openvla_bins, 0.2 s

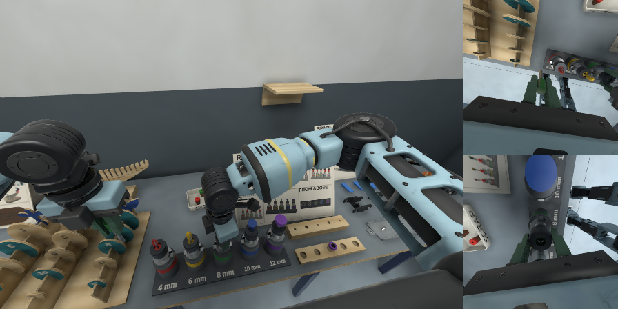R -28 242 451, 0 81 59, 41 54 -74, 41. L -264 163 341, -2 81 59, 99 -8 14, 15. Base. Head -10 35. Camera 606, 0 -81 -58

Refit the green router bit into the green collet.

128 128 128 128 195 176 73 128 128 128 128 128 128 0 128 128 128 128 128
